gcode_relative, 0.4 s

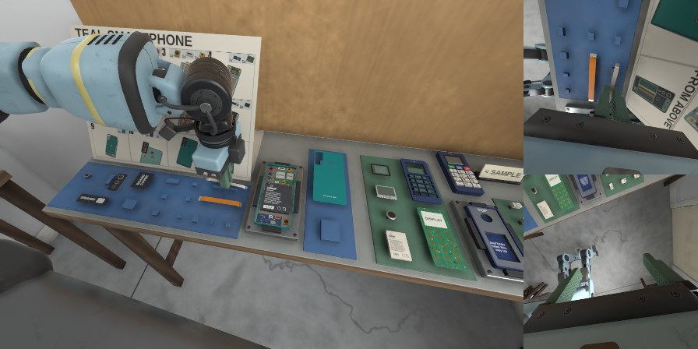R 286 -408 286, 0 0 -100, 0 -100 0, 110. L 479 179 42, 0 0 -100, 100 1 0, 6. Base. Head 16 50. Camera 215 21 414, 62 18 -77, 28 -96 0

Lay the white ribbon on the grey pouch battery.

T2 G91 G1 X-0.2 Y-46.1 Z3.6 A0.0 B0.5 C-35.8 S7.4
